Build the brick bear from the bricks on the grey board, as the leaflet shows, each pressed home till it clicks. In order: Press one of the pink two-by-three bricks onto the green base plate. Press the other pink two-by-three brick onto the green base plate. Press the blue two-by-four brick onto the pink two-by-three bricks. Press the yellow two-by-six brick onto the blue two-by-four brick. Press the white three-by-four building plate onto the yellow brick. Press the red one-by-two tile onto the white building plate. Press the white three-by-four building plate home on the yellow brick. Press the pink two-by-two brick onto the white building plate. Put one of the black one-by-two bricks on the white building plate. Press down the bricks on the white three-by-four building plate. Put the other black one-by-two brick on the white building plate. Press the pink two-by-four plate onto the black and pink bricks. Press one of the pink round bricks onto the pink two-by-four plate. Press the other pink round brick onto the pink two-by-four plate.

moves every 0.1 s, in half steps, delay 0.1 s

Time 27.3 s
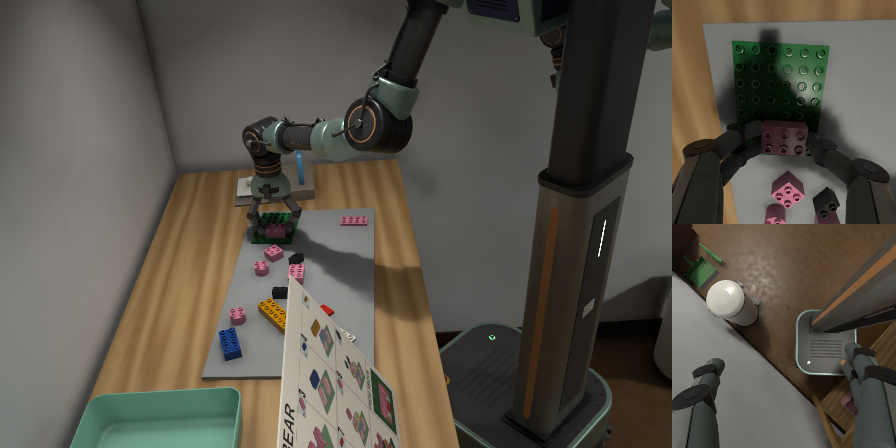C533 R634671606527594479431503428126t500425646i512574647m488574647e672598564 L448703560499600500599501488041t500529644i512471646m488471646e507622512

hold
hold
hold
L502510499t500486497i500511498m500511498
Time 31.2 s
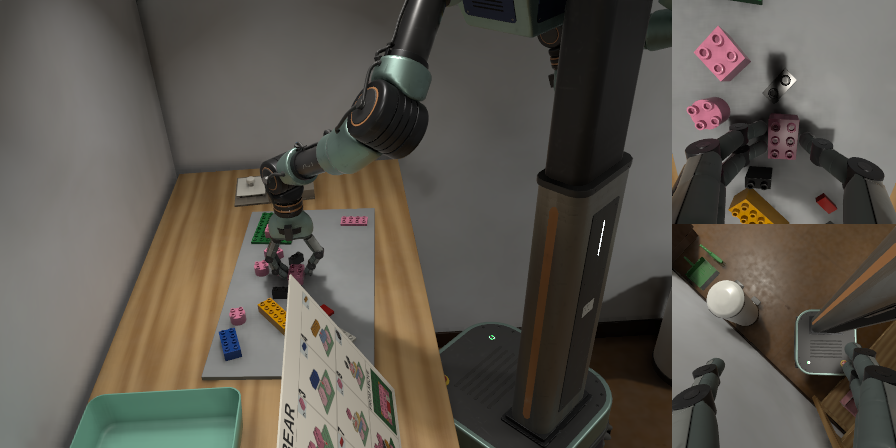C533 R633671606527594479431503428126t500425646i512574647m488574647e673598564 L462704519500600500600500495029t500523644i512476646m488476646e510601473

Lt500507501
Lt500496500i500503500m500503500
Lt500495500m500505500
Li500505500m500505500
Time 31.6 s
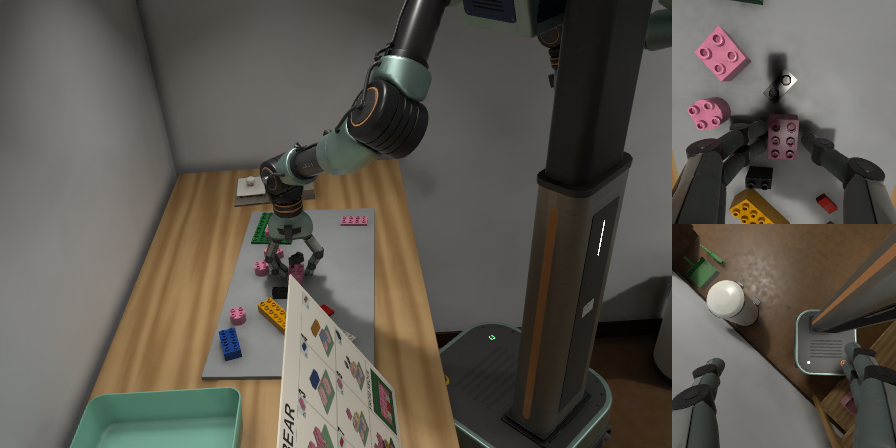C533 R633671606527594479431503428126t500425646i512574647m488574647e673598564 L462704519500600500600500495032t500524645i512475646m488476647e510601473

Lt500495500i500504500m500505500
Lt500499500i500501500m500501500
Lt500490497i500506498m500508498
Lt500481492i500514495m500515494
Lt500473488i500520493m500521492
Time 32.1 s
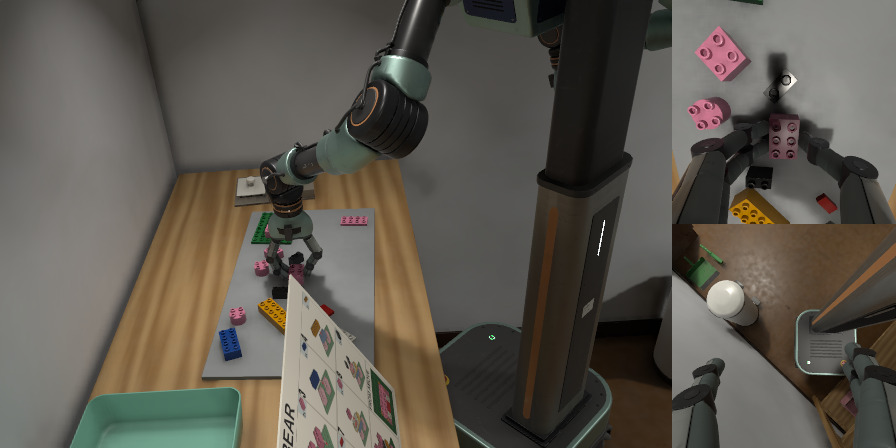C533 R633671606527594479431503428126t500425646i512574647m488574647e673598564 L462704519500600500600500495027t500522645i512478646m488478647e510601473

L500496500t500475488
L500486500t500475488i500520493m500521492
L501474502500502500500
L499456512500510500500t500475489
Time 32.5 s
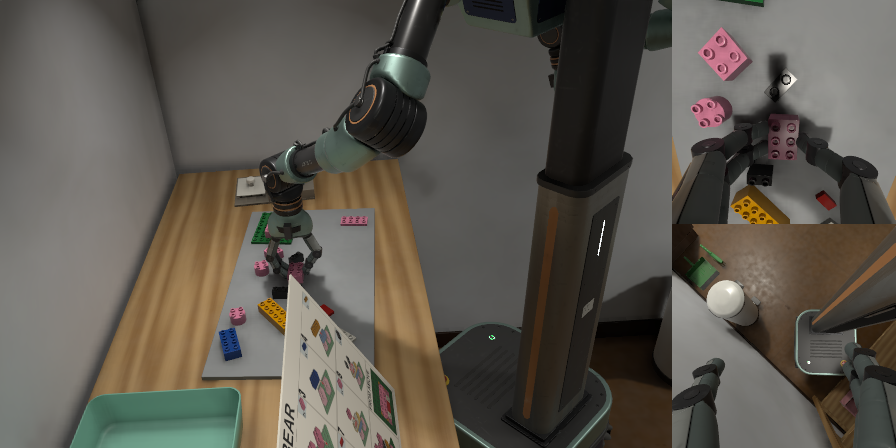C533 R633671606527594479431503428126t500425646i512574647m488574647e673598564 L462701519500600500600500495025t500521645i512478646m488478646e508599471

L496442530500524500500
L490446563500550500500
L482460593500576500500
L478474608500586500500
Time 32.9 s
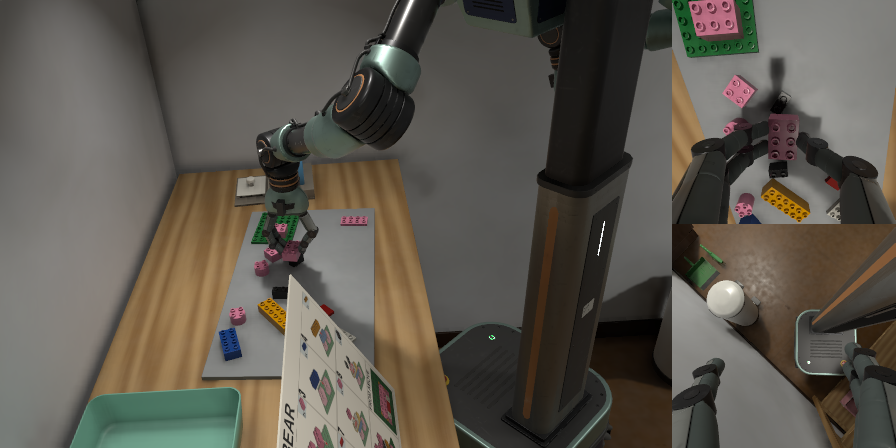C533 R633671606527594479431503428126t500425646i512574647m488574647e672598564 L460691530500600500592500462025t500521645i512478646m488478646e505599474

L479484612500590500500
L480496610500590500500
L480504610500592500500
L480512609500590502500
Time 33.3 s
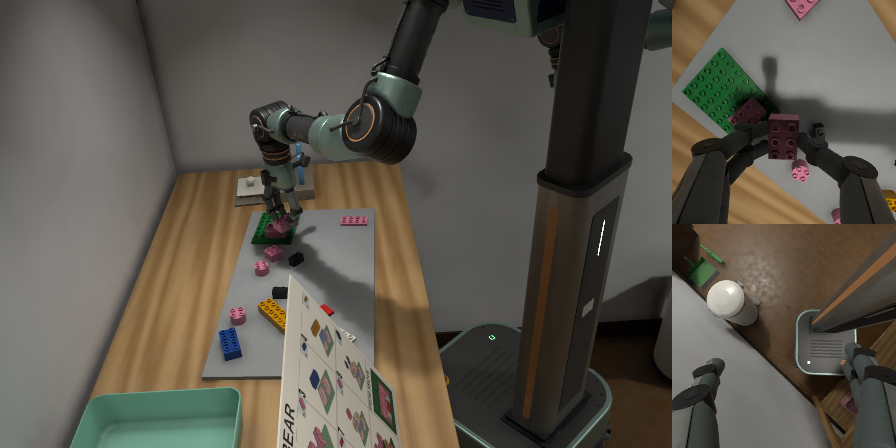C533 R633671606527594479431503428126t500425646i512574647m488574647e672598564 L455690553501600501550500413025t500521645i512478646m488478646e508617496

L481518607500588502500
L484524593500578500500
L488526569500560500500
L493528544500538502500
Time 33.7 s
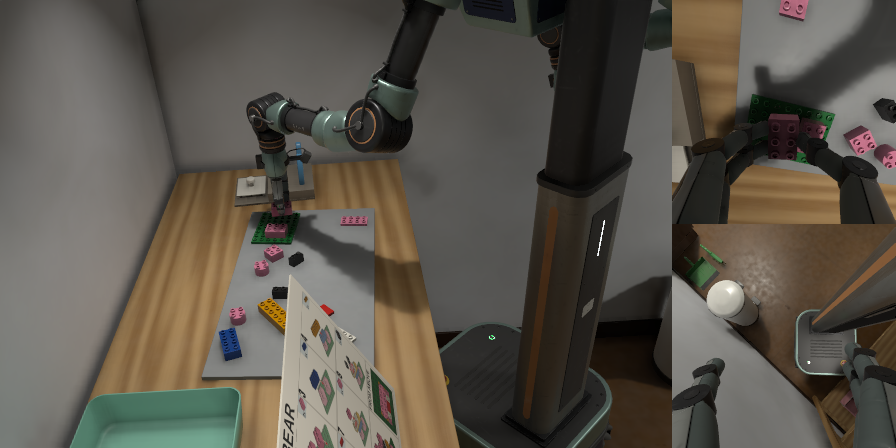C533 R633671606527594478431503428126t500425646i512574647m488574647e672598564 L451695574501600500493500400025t500521645i512478646m488478646e508623520

L496524522500520502500
L500514506
hold
hold
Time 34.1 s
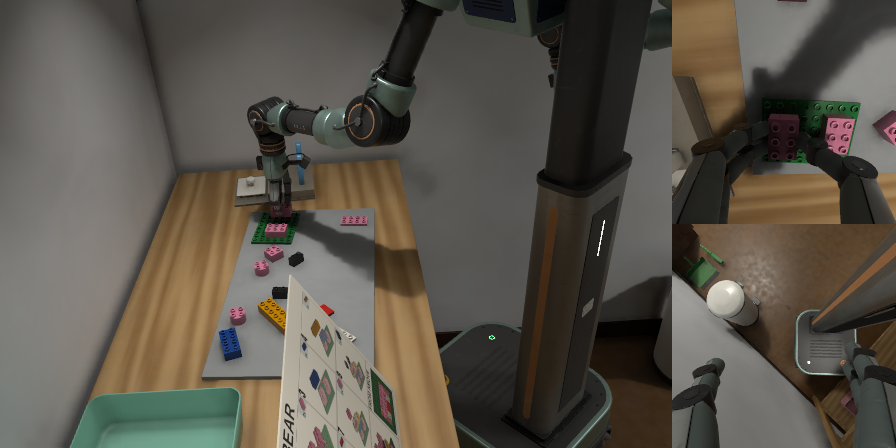C533 R633671606527594478431503428126t500425646i512574647m488574647e672598564 L451698576500600500488500401025t500521645i512478646m488478646e508624524

hold
hold
L500498498
L501498496
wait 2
